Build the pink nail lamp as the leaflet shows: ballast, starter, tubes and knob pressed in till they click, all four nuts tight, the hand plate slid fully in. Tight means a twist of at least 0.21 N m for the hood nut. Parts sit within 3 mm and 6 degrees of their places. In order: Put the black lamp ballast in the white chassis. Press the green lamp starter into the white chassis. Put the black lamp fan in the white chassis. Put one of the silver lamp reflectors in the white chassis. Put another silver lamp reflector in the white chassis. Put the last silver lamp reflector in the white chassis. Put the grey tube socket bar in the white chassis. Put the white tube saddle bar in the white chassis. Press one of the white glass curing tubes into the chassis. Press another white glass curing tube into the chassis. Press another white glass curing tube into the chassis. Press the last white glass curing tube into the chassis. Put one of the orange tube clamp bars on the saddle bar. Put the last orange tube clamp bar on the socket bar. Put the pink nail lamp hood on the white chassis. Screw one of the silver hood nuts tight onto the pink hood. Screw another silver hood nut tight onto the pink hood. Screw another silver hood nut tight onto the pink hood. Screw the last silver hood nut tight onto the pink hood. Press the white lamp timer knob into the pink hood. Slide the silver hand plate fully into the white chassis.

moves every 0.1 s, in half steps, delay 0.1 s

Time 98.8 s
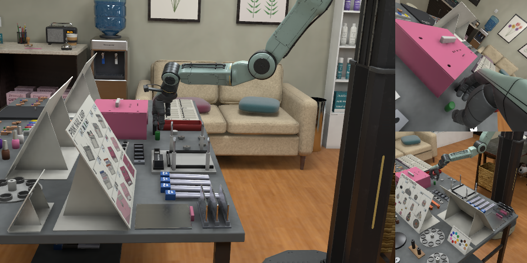C516 R462627721500600500473500596033t519530649i530582650m508582650r487548580e558556676

hold
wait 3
R496512498
R493522493
R491532493
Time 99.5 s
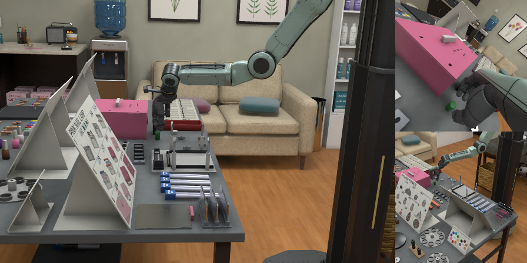C516 R462629721500600500473500596033t519530649i530582650m508582650r487548580e557555676

R492536495498502500500
R496530498
R498518500
R502508500
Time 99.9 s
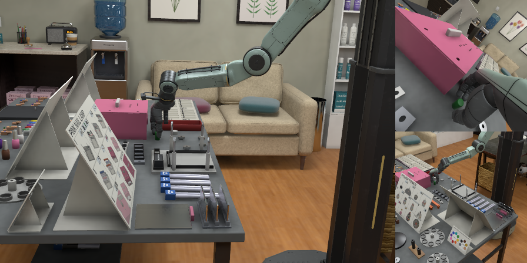C516 R460636720500600499474501597033t519530649i530582650m508582650r487548580e553553676

hold
hold
Rt500502500i500498500m500499500
Rt500506500i500495500m500495500
Ri500495500
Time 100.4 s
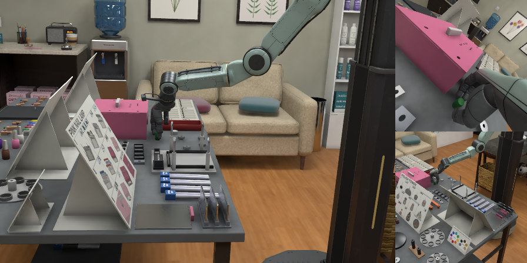C516 R461636720500600499474501597033t519530649i530582650m508582650r487548580e553553676

Rt500505500i500495500m500495500
Rt500504500i500495500m500495500
Rt500504500i500495500m500495500
Rt500504500i500494500m500495500
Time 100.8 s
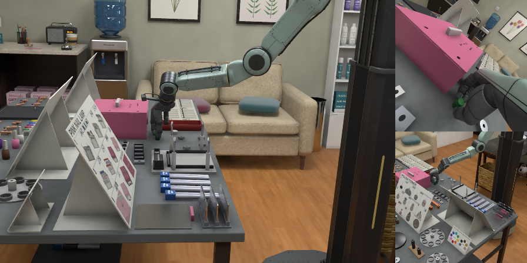C516 R461636720500600499474501597020t519537649i531576650m508576650r487548580e553553676

Rt500505500i500494500m500495500
Rt500500499i500499500m500495500
Rt501506498i499496499m500498499r500500499
Rt502518495i499492497m499494497r500500497
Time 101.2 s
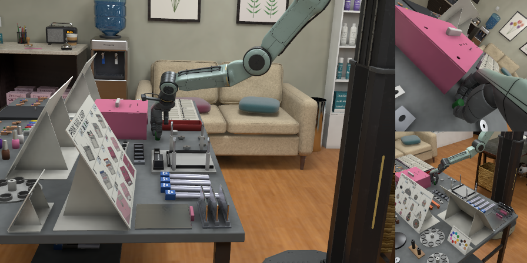C516 R461636720500600499474501597014t519538649i531571651m508571650r487548580e553553676

Rt502522493i498490496m499493496r500500496
Rr500500496
R500498500i498488496m500491496r500500496
R500486500t502519494r500500497
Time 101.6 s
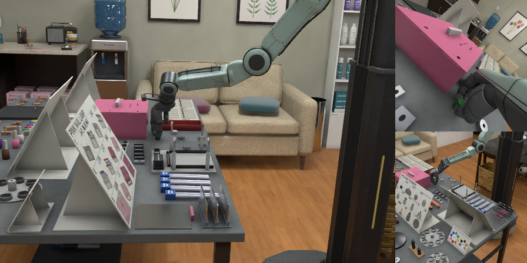C516 R461636720500600499474501597010t519541648i531572650m508570650r487548576e553553676

R500468500r500500497
R500446496500498500500r500501497
R501430492500494500500t502521493i497488496r500501497
R502436478500486500500t503523492i497487495m499489495r500501497
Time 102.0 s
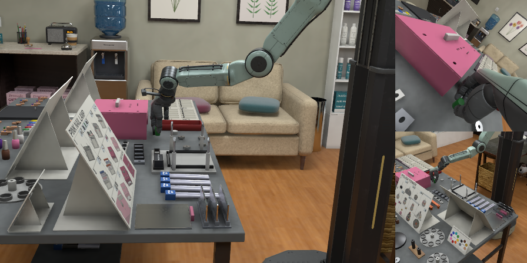C516 R461629720500600499473500596010t519541648i532571650m508570650r487549572e556555676

R504452460500478500500t503526490i497485494m499488494
R505470448500470498500t504527490i497484494r499501498
R506484442500464498500
R506490438500464500500r500502499
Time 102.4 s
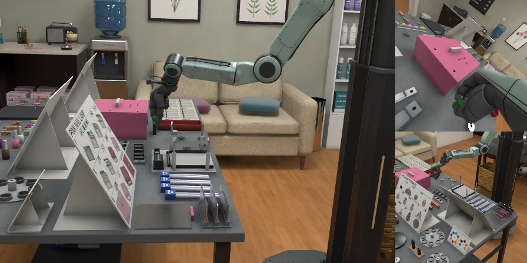C516 R461618712500600500458500591010t519541648i531570650m508570649r487550569e563559673

R506492436500464500500
R506492438500464500500
R506494438498464500500
R506496438498464500500
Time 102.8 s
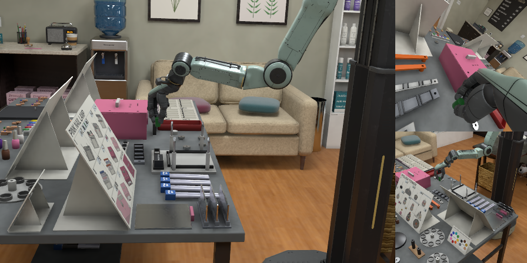C516 R463616698500600501435500576010t519541648i531571650m508570649r487552568e571563669

R506498438498462500500
R506500440498464500500
R506502438500464502500
R506502438500464502500
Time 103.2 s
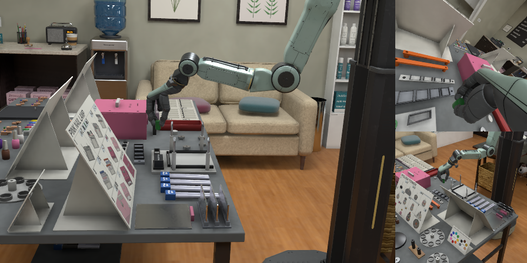C516 R464615684500600500416500554010t519541648i531571650m508570649r487552568e577565667

R506504440498464500500
R506506438498464500500
R506508438498464500500
R506512440498464500500
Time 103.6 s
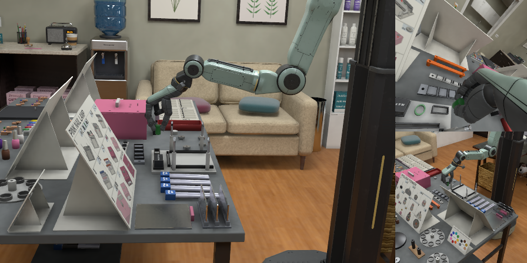C516 R465616670500600500404499528010t519541648i531571650m508570649r487552568e582567665

R506512440498466500500
R505518446498468500500
R504526454500472500500
R503538468500480500500
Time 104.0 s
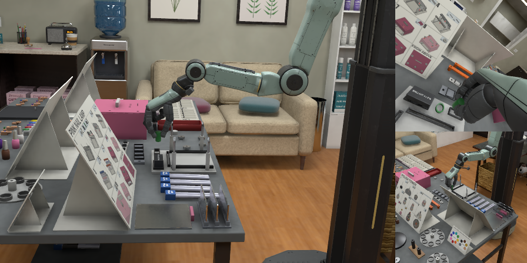C516 R467619657500600500400500501010t519541648i531571650m508570649r487552568e583567664

R502546480498488500500
R501538490
R500522498
R500510500t504524491i497485494m500489495
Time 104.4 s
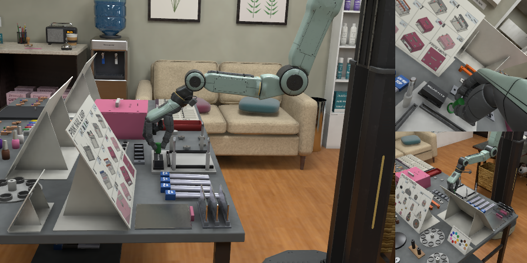C516 R467628652500600500400500491010t519541648i531571650m508570649r487552568e583567664

Rt503519494i497488496m500492497r499500499
hold
hold
hold
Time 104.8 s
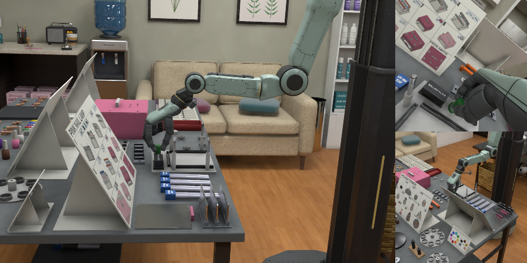C516 R467629652500600500400500491010t519541649i531571650m508570650r486552567e583567664

hold
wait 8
R502506500500500502500
R502510500498500504500
R502512500
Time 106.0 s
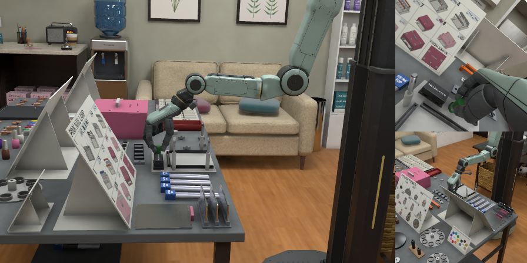C516 R467630652499600499400499491010t519541649i531571650m508570650r486552567e583567664

R500510502
R500514502
R500516500
R500514500
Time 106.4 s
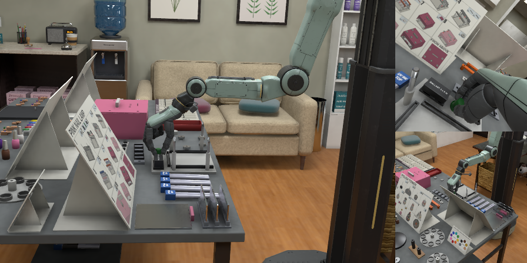C516 R467633652498600499400498491010t519541649i531571650m508570650r486552567e583567664

R500512500
R500512500t503522492i497486495m499491496
Rt504525491i497485494m499490495
R500506500t504528490i497484494m499489495
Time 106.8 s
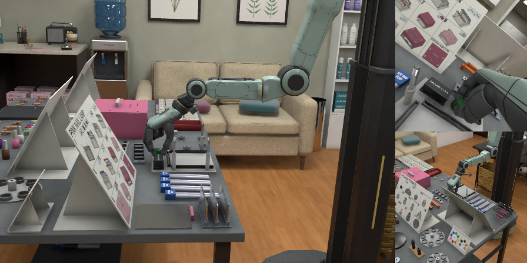C516 R467634652498600498400498491010t519541649i531570650m508570649r486552567e583567664

R502498500
R500496500m500489495
R500494500
R500492500
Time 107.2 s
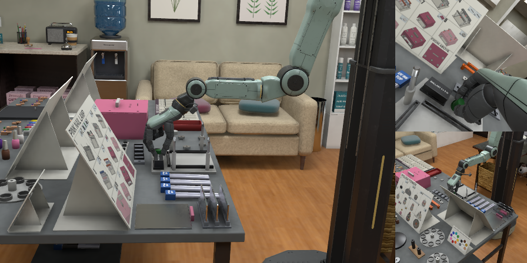C516 R467633652498600499400498491010t519541649i531571650m508570650r486552567e583567664

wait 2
R500496500t502514496i498491497m500494497
R500500500t500501500i500501500m500499500
Rt500499500m500501500
Ri500501500m500501500
